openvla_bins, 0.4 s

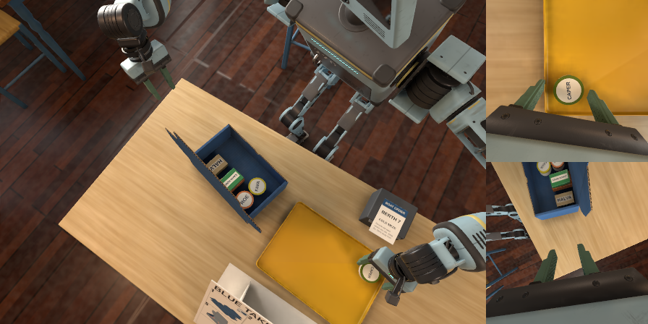R -223 -204 804, 23 52 82, -73 65 -21, 40. L 383 327 834, -14 46 88, -68 -69 25, 82. Base. Camera 946, -2 -33 -94

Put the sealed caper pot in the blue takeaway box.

128 128 128 128 128 128 93 128 131 134 128 128 128 190 128 128 128
